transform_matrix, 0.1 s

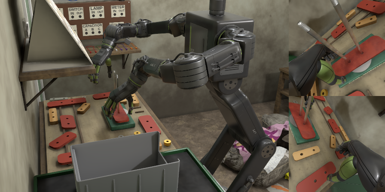R 474 -218 118, 0 0 -100, 81 58 0, 78, tips 14 0 124, 21 94 126, 4 93 125, -13 94 121, -28 93 108. L 461 66 69, 0 -6 -100, -100 8 0, 66, tips 15 -6 125, 21 -87 126, 4 -87 125, -13 -88 121, -27 -89 109. Base. Camera 701 1181 630, -27 -88 -40, -95 30 -1
right matrix: -0.580 0.814 0.000 0.474 0.814 0.580 -0.001 -0.218 -0.001 -0.001 -1.000 0.118; gripper: 0.078; thumb: 0.014 0.000 0.124; index: 0.021 0.094 0.126; middle: 0.004 0.093 0.125; ring: -0.013 0.094 0.121; little: -0.028 0.093 0.108
left matrix: -0.076 -0.997 -0.005 0.461 -0.996 0.076 -0.056 0.066 0.056 0.000 -0.998 0.069; gripper: 0.066; thumb: 0.015 -0.006 0.125; index: 0.021 -0.087 0.126; middle: 0.004 -0.087 0.125; ring: -0.013 -0.088 0.121; little: -0.027 -0.089 0.109
base: 0.000 0.000 0.000

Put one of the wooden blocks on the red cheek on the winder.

right matrix: -0.580 0.814 0.000 0.474 0.814 0.580 -0.003 -0.217 -0.002 -0.001 -1.000 0.119; thumb: 0.015 0.000 0.124; index: 0.021 0.093 0.126; middle: 0.004 0.094 0.125
left matrix: -0.183 -0.983 -0.012 0.464 -0.982 0.184 -0.054 0.082 0.055 0.001 -0.998 0.081; thumb: 0.015 -0.006 0.124; index: 0.021 -0.088 0.126
